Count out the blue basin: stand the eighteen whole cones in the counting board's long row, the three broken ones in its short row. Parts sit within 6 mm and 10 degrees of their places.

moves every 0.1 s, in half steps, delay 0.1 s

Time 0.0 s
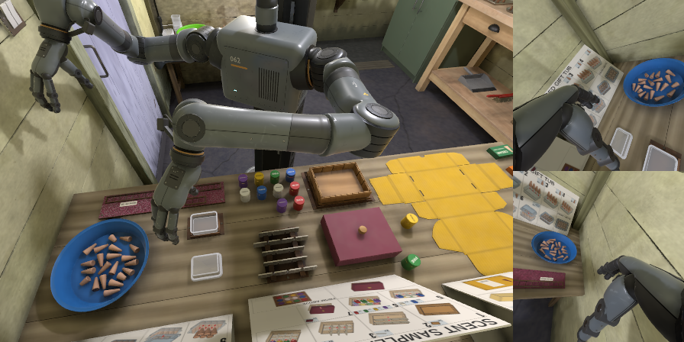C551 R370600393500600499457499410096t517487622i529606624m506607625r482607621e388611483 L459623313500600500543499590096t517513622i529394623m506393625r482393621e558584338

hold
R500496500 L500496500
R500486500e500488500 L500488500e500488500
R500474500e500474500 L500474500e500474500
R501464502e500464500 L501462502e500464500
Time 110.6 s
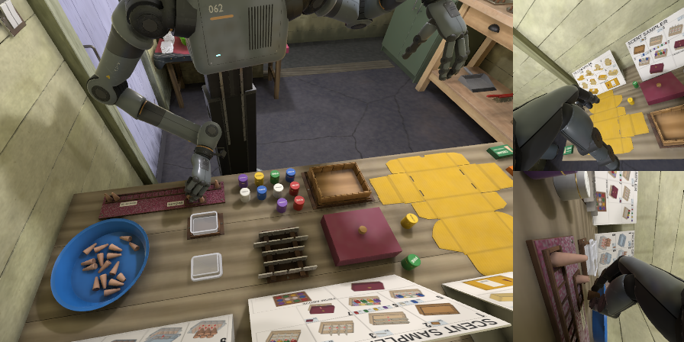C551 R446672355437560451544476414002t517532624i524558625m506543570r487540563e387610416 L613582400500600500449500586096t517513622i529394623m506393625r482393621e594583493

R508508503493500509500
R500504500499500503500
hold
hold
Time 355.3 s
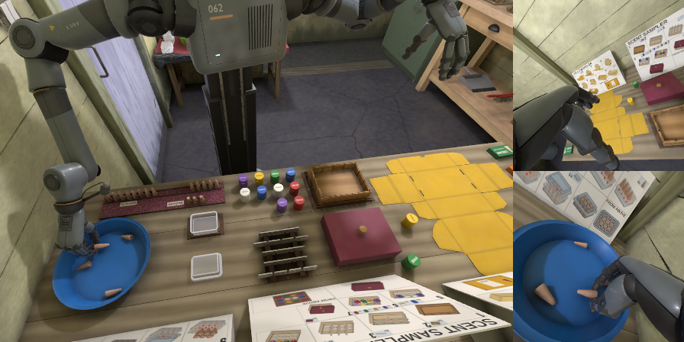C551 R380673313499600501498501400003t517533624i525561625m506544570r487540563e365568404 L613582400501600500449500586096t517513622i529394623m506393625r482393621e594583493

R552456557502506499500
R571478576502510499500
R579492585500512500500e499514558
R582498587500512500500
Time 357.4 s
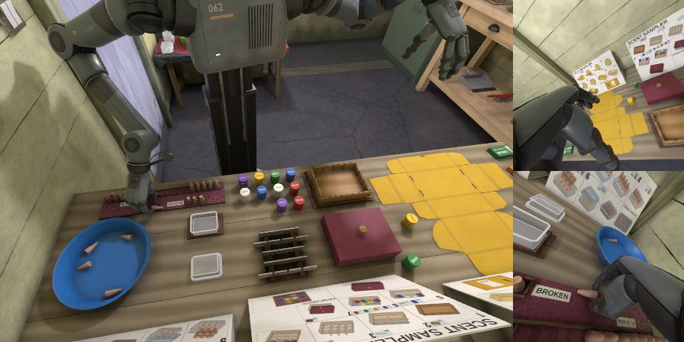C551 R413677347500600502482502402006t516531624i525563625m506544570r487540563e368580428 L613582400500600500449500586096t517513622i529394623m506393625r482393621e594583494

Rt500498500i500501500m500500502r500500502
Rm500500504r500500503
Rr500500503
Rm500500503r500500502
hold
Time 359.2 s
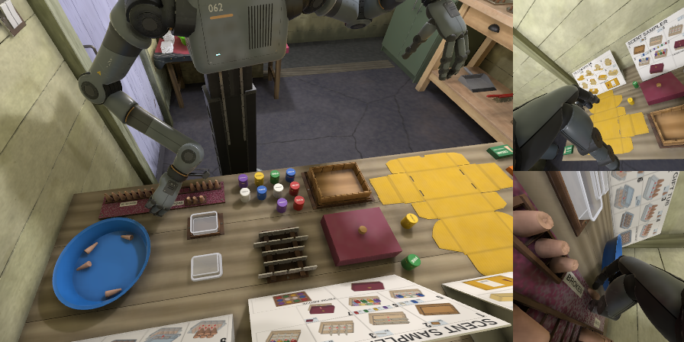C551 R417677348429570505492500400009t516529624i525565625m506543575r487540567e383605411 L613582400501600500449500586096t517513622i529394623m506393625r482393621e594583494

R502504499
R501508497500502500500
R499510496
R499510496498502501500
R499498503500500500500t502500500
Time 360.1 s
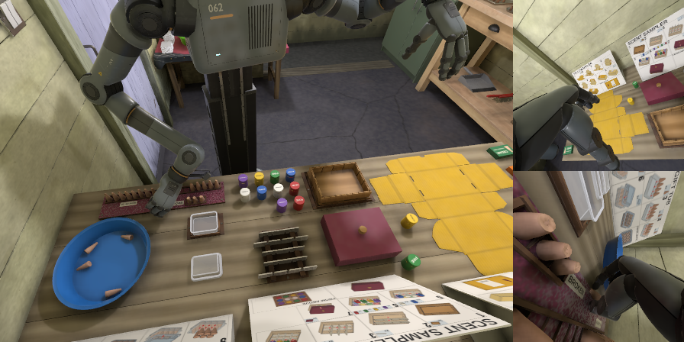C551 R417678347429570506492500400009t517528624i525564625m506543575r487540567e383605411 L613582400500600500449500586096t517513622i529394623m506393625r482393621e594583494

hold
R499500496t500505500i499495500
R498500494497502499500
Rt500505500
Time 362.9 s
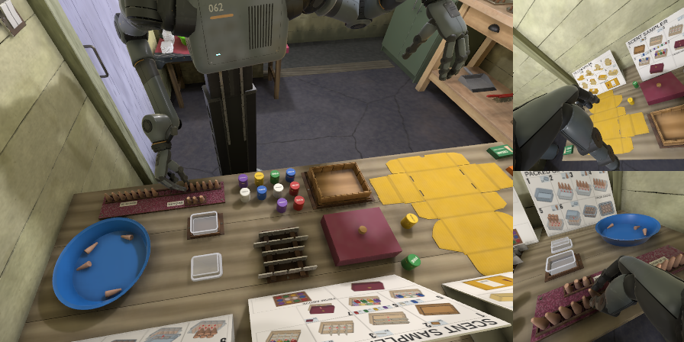C551 R437674368562576482453517413000t516535624i525559626m506543571r487540563e395586469 L613582400500600500449500586096t517513622i529394623m506393625r482393621e594583494

hold
hold
R500504500500498500500t501504499i500494498m500500499r500501499
R500508500
R500510500
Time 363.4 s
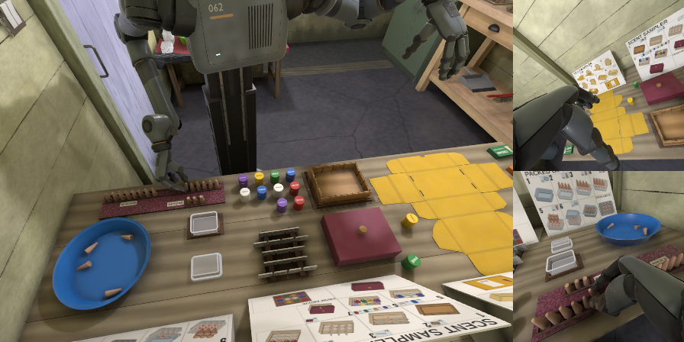C551 R437675368563576482454517413000t516535624i525559626m506543571r487541562e395586468 L613582400500600500449500586096t517513622i529394623m506393625r482393621e594583494

R500512500
R500508500
R500502500502500499500
hold
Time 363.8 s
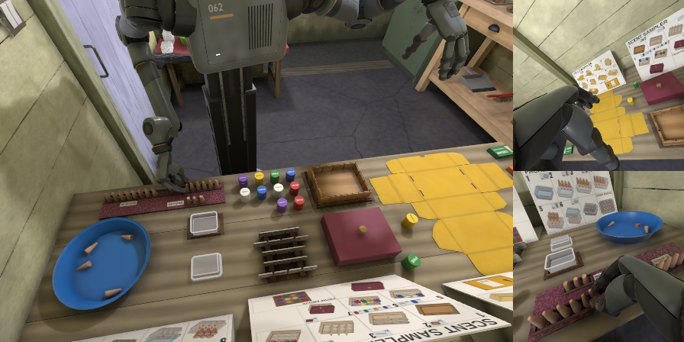C551 R437677368563576482454517413000t516534624i524558625m506543570r487541562e396588468 L613582400500600500449500586096t517513622i529394623m506393625r482393621e594583494

hold
Rt501504499i500496498
Rt500501500i500499500
Rt500499500i500501500
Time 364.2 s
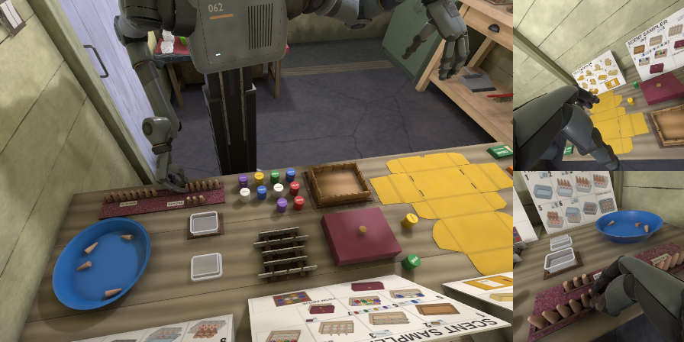C551 R437677368563576483454518413000t516534624i524558625m506543570r487541562e395587467 L613582400500600500449500586096t517513622i529394623m506393625r482393621e594583494

Rt500499500i500501500
Rt500498500i500502500
Rt500497500i500503500
Rt500495500i500506500m500500501r500500501
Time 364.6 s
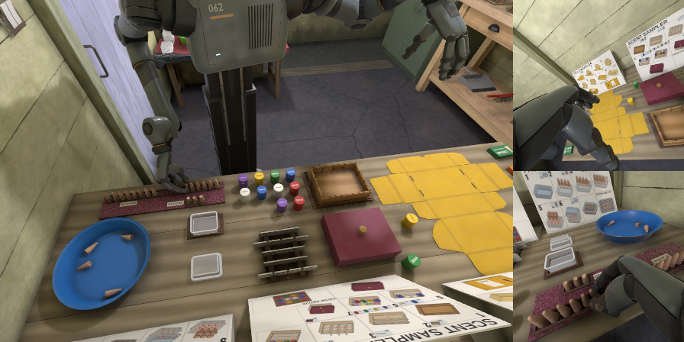C551 R437677368563576483454518413002t516532624i525560625m506543570r487541562e395588467 L613582400500600500449500586096t517513622i529394623m506393625r482393621e594583494

Rt501496500m500500503r500499503
Ri500502500m500500504r500499504
Rt501500500
Rm500500502r500500502
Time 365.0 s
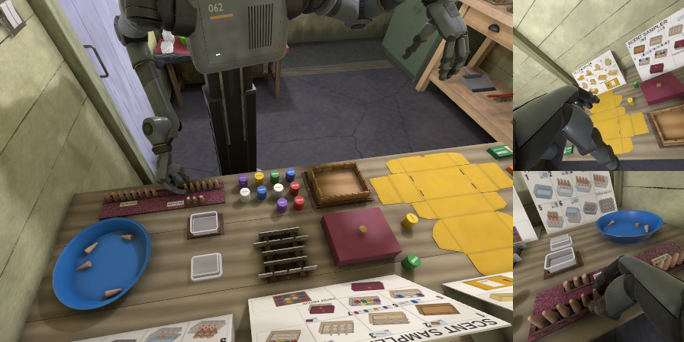C551 R437677368563576483454518413010t516528624i525565625m506543572r487540564e395588467 L613582400500600500449500586096t517513622i529394623m506393625r482393621e594583494

hold
hold
R500486500
R500470500
R500460500
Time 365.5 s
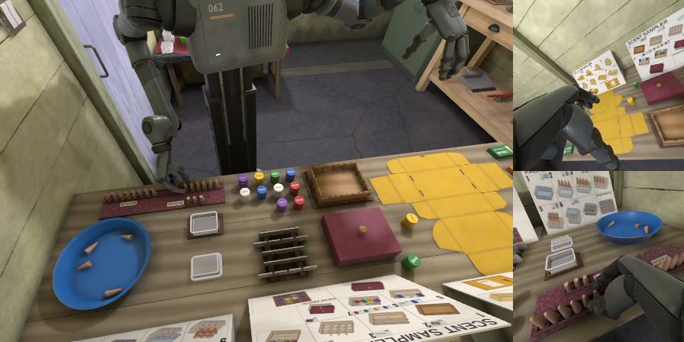C551 R437674368563576483454518413009t517528624i525564625m506543574r487540566e394587467 L613582400500600500449500586096t517513622i529394623m506393625r482393621e594583494

R494458496500498500500
R474456471501490508500
R451456444504482516500
R433468420504474522500e382432363
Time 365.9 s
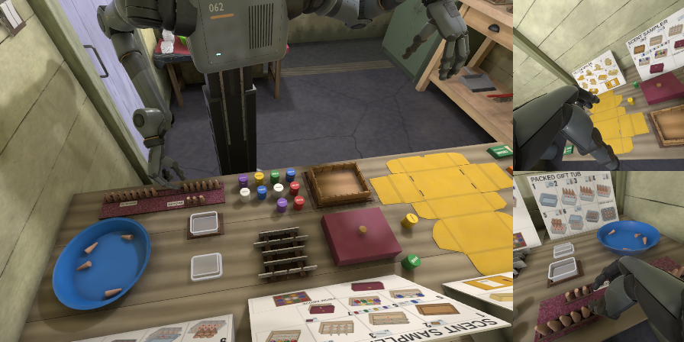C551 R434665364560579486458517411009t517528624i525564625m506543574r487540566e386580464 L613582400500600500449500586096t517513622i529394623m506393625r482393621e594583494

R423482405504470528500
R419492400503470531500
R419494400501468532500
R420494402499468530500
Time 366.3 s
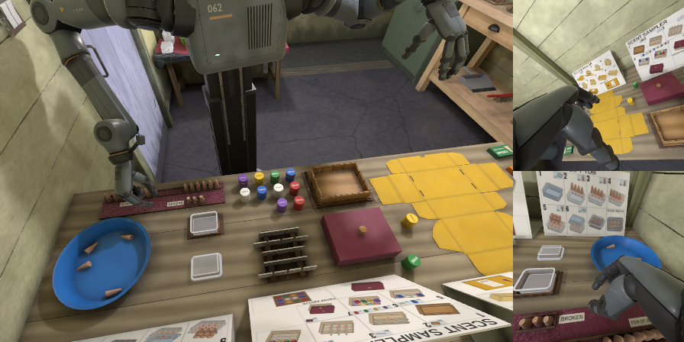C551 R416662344544590501475513404009t517528624i525564625m506543574r487540566e365564433 L612582399501600500449500586096t517513622i529394623m506393625r482393621e594583494

R420496402497468531500
R418500403494468530500
R418502403494468528500
R421508406492470529500
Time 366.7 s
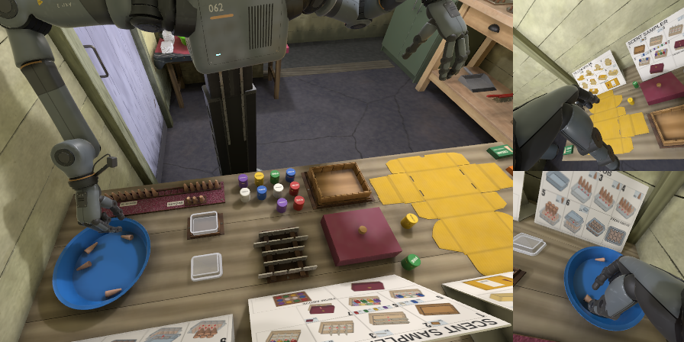C551 R397661322522597506498507400009t517528624i525564625m506543574r487540566e363553407 L613582400500600500449500586096t517513622i529394623m506393625r482393621e594583494

R428514412491472527500
R438528427491476523500
R452540441492480518500
R476544464493488511500
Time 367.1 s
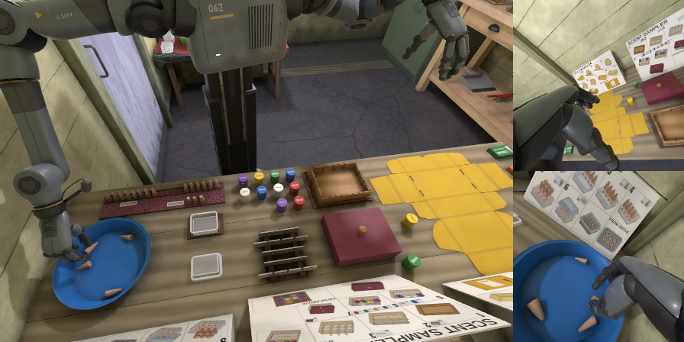C551 R381666304503600503517502401009t517528624i525564625m506543574r487540566e366556392 L613582400500600500449500586096t517513622i529394623m506393625r482393621e594583494

R494536485
R500522500
R503508501500500500500
hold
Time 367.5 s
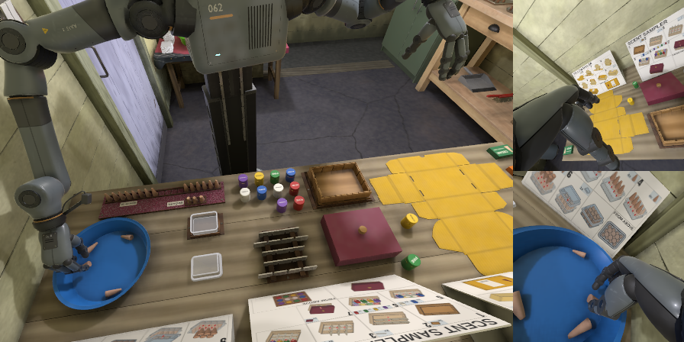C551 R378672301500600501520501402009t517528624i525564625m506543574r487540566e368565390 L613582400501600500449500586096t517513622i529394623m506393625r482393621e594583494

hold
hold
R500504500
R500516500501500502500
R500524500
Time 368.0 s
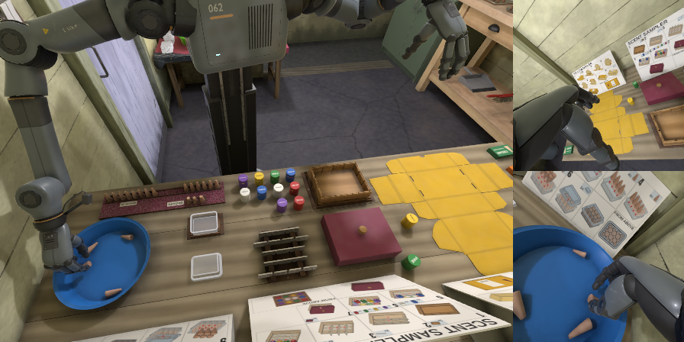C551 R378672301500600501520501402009t517528624i525564625m506543574r487540566e368565389 L613582400500600500449500586096t517513622i529394623m506393625r482393621e594583494

R500522500
R500514500
hold
hold
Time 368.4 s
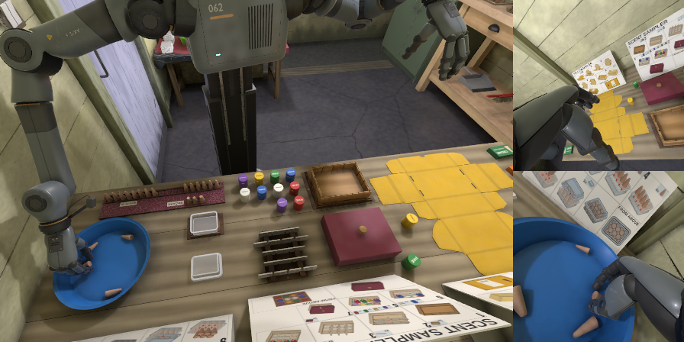C551 R378677301499600502520502402009t517528624i525564625m506543574r487540566e369569389 L613582400500600500449500586096t517513622i529394623m506393625r482393621e594583494

Rt500503500i500497500
Rt500507500i499494500
Ri499493500
R499502503t500502499i500497499
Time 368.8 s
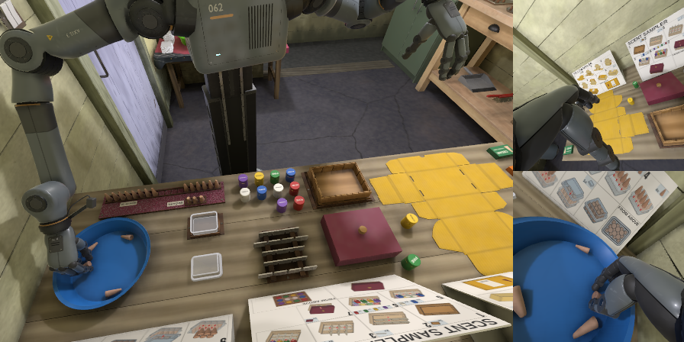C551 R378677301499600502520502402004t517531624i525561626m506543574r487540566e369569389 L613582400500600500449500586096t517513622i529394623m506393625r482393621e594583494

R499502503t501504498i500495498m500500499r500500499
Rm500500498r500500498
Rt501505499m500500497r500500497
Rm500500497r500500497
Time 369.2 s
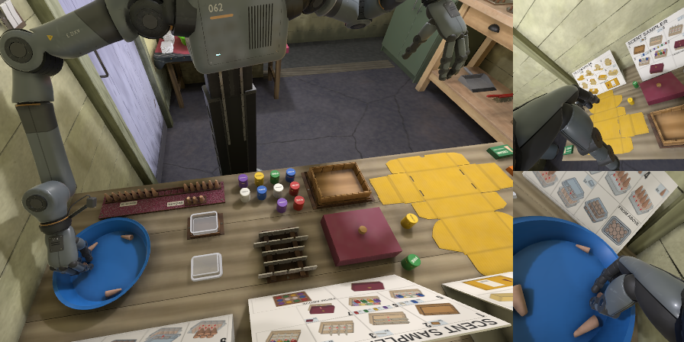C551 R378677302499600502520502402000t517535623i524557624m506543573r487541565e369569389 L613582400500600500449500586096t517513622i529394623m506393625r482393621e594583494

Rt499498501i500501501m500500502r500500502
Rt500502501i500498501
Rt500503501i500497501
Rt500505500i500495500
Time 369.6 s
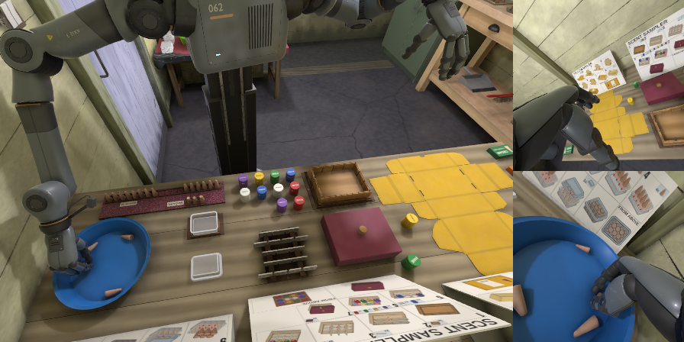C551 R378677302499600502520502402000t517536624i524556625m506543574r487540566e369569389 L613582400500600500449500586096t517513622i529394623m506393625r482393621e594583494

Rt500506500i500495500
Rt500505498i500495498
Ri499495498m500500498r500500498
Rt500504498m500500497r500500497
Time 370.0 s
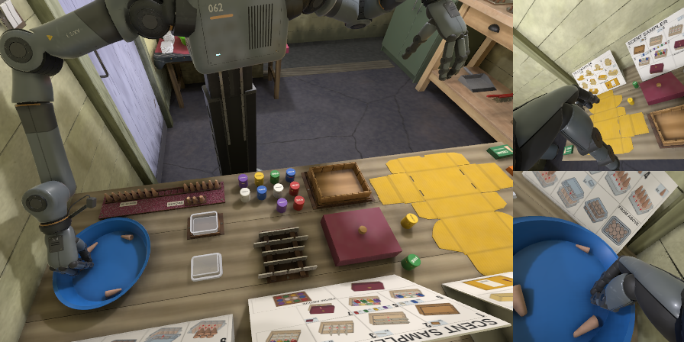C551 R378677301499600502520502402000t517540624i524552625m506543574r487541566e369569389 L613582400500600500449500586096t517513622i529394623m506393625r482393621e594583494

Rr500500497
R500498500t501503500
R500496500t500497500i500503500m500500501r500500501
R500486500t501491500i501510500m500500503r500500503
